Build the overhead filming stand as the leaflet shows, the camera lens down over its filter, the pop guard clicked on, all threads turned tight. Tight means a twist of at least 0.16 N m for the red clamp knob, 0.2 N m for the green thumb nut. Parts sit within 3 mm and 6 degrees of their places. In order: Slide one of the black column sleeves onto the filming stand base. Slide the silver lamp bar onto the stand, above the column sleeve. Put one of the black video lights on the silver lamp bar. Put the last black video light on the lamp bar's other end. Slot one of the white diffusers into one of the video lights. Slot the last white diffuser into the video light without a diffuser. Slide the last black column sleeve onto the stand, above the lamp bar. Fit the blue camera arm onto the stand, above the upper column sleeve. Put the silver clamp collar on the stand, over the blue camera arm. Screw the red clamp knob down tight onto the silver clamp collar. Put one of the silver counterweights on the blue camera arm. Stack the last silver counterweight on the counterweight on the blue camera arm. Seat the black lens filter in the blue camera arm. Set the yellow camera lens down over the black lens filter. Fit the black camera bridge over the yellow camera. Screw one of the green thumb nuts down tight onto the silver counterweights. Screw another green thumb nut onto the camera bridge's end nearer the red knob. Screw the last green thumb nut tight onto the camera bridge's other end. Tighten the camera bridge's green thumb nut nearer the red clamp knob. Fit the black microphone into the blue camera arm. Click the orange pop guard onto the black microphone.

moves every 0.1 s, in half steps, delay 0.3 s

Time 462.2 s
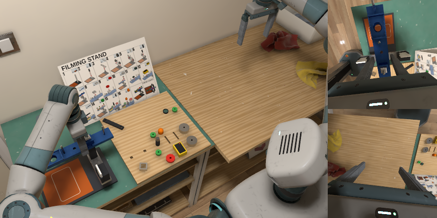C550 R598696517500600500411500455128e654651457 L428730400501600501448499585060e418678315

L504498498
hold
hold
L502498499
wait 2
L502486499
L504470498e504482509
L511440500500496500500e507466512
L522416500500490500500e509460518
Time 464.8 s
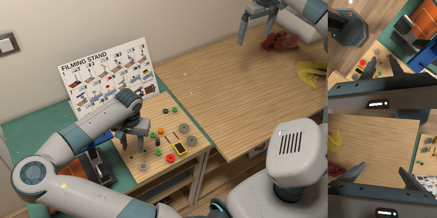C550 R598696517500600500411500455128e654651457 L476745404499600500401499513048e422672337

L526582500502486499500
L519554499
L510528498502496499500
hold
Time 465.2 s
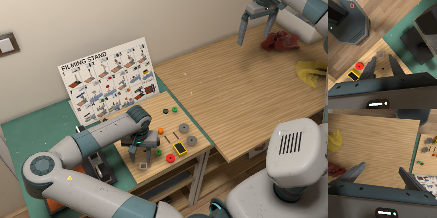C550 R598696517500600500411500455128e654651457 L481764404500600500400500502048e423681344

hold
hold
L501504497
L501514497
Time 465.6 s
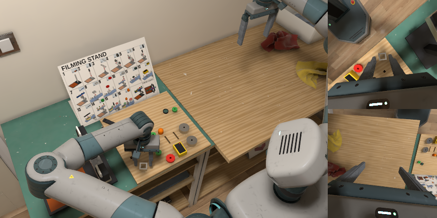C550 R598696517500600500411500455128e654651457 L483768404500600501400500500048e423683345

L501524497
L499532498
L499530498500500500500
L501526497
L502514499
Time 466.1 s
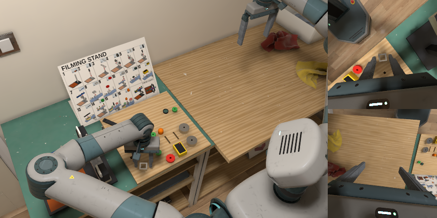C550 R598696517500600500410500455128e654651457 L483772404500600500400500500048e423686346

hold
hold
hold
L501500497500500500460
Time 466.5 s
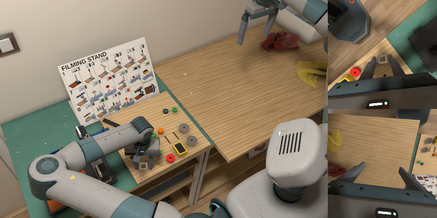C550 R598696517500600500411500455128e654651457 L483775404500600500400500500048e423688347

L499500498500500500460
L499500498500500500460
L499498498500500500490
L501498497500500500490
L501498497500500500490
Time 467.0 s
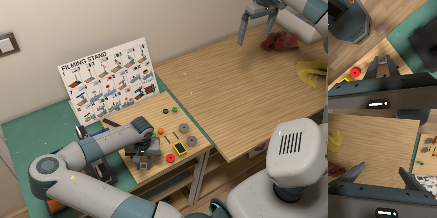C550 R598696517500600500411500455128e654651457 L483775404500600500400500500031e423688347

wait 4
L499488498
L497472499e502480499
L490444498500496500500
L480420499500494500500
L469400498500490500500
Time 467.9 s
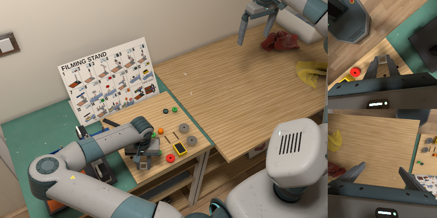C550 R598696517500600500411500455128e654651457 L482774404500600500400500500031e423687346

L460386497500486500500
L455380497500484500500e498444458
L452378498500484500500e500444459
L451380496498484501500e502446462
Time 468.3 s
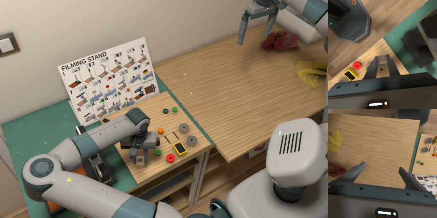C550 R598696517500600500411500455128e654651457 L478758404500600500400500495031e422679340

L451380496498484501500
L449380497498482501500
L446382496500482500500
L436388496500478500500
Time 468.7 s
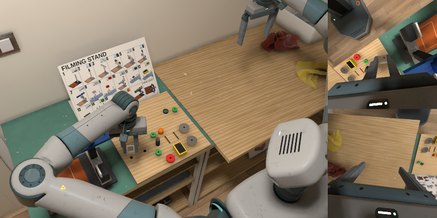C550 R598696517500600500410500455128e654651457 L469737404500600500401500485031e422669333

L424398495500476500500
L410414496501470502500e505474474
L399434496499468503500e502480473
L396468495499466503500
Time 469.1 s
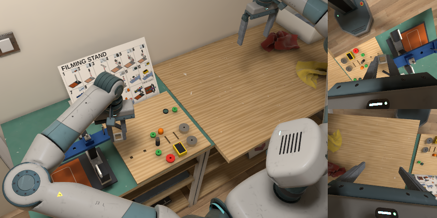C550 R598696517500600500411500455128e654651457 L458718404501600500404501473031e422664327

L403498495499468503500
L424518495501476502500
L451520496501484502500
L475512497
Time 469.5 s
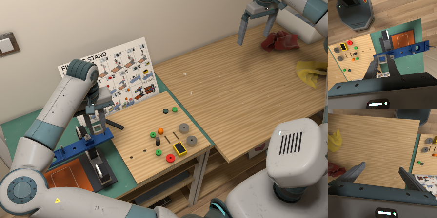C550 R598696517500600500411500455128e654651457 L441710404501600500411501455031e422662322

L493504499501496502500
hold
hold
hold
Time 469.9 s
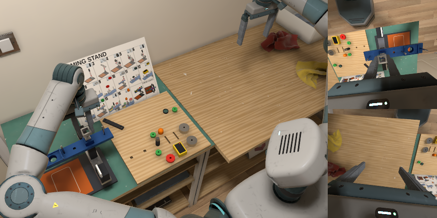C550 R598696517500600500411500455128e654651457 L434713403500600500414500448031e421664321

L501504497
L501512497
L501516497
L502518499
L502516499
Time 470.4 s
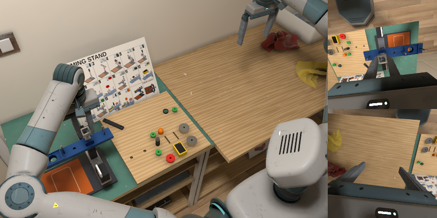C550 R598696517500600500411500455128e654651457 L434714403500600500415500448031e421665320

L501518497
L501516497
L501518497
L501518497
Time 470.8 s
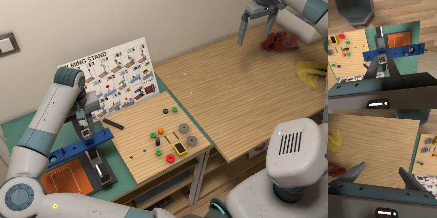C550 R598696517500600500411500455128e654651457 L434717403500600500415500448031e421666320

L503520497
L504514498
hold
hold
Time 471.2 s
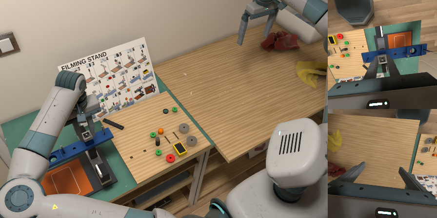C550 R598696517500600500411500455128e654651457 L434720403500600500415500448031e420668320

hold
L501500497500500500513
hold
hold
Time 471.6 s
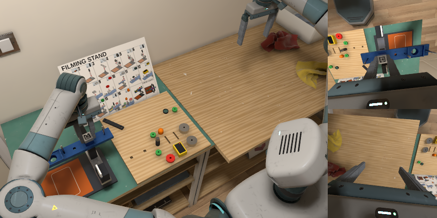C550 R598696517500600500411500455128e654651457 L434722403500600501415500448031e420668320

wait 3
L502484499
L504468498
L515442500500496500500e510470513
L533424501500492500500e515458520
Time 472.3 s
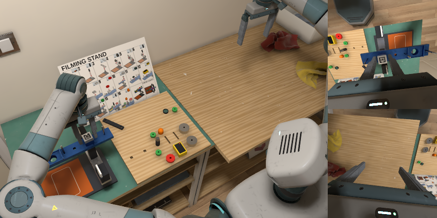C550 R598696517500600500410500455128e654651457 L434722403500600501415500448044e420668320

L568434509500480500500e519452531
L599462513500470500500
L615508515500466500500
L615546515500466500506
